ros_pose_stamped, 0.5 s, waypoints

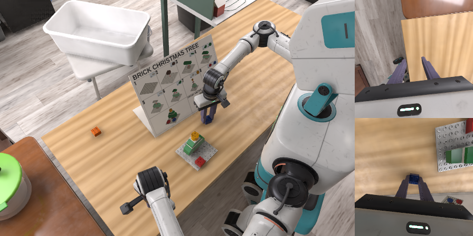R 408 -84 21, 0 0 -100, 54 84 0, 31. L 360 390 102, 0 0 -100, 97 -23 0, 54. Base. Camera 168 575 1001, 30 -49 -82, -86 -51 0
right_pose: {position: {x: 0.4082, y: -0.0844, z: 0.0208}, orientation: {x: 0.284, y: 0.959, z: -0.002, w: 0.000}}
right_gripper: {position: 0.0305}
left_pose: {position: {x: 0.3596, y: 0.3902, z: 0.1016}, orientation: {x: 0.783, y: 0.622, z: 0.001, w: 0.000}}
left_gripper: {position: 0.0538}
base: {forward: 0.0000, left: 0.0000, turn_left: 0.000}

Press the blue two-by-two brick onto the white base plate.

right_pose: {position: {x: 0.3851, y: -0.0412, z: 0.0936}, orientation: {x: 0.230, y: 0.973, z: 0.000, w: 0.001}}
right_gripper: {position: 0.0211}
base: {forward: -0.0001, left: 0.0000, turn_left: 0.000}
